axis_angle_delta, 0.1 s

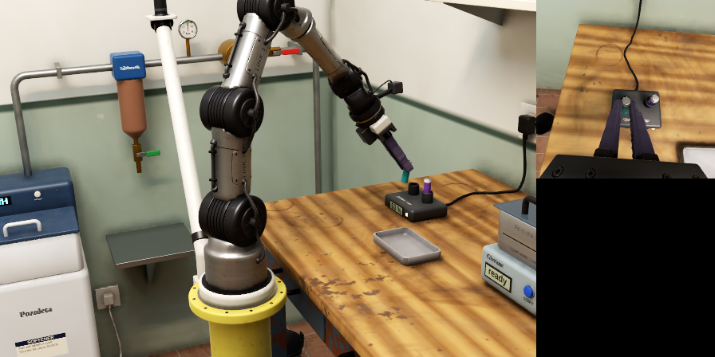R 439 178 100, 57 -2 -82, -3 -100 0, 13. Camera -290 -1074 559, 30 90 -32, 94 -33 -4

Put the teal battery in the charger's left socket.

position: 0.5 0.0 -0.1; gripper: 0.0
